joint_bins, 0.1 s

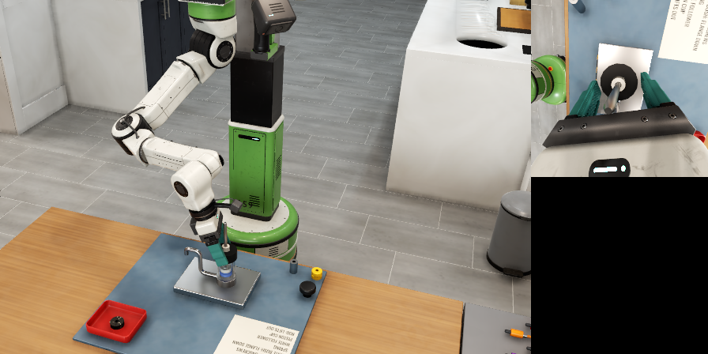R joints 28 61 -86 101 74 -83 142, 817 227 129, -10 32 -94, 95 30 0, 72. Torso joints 559. Base. Camera 1951 704 1078, -82 -27 -51, -32 95 2

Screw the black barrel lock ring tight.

120 134 129 115 140 122 90 195 128 128 128 128
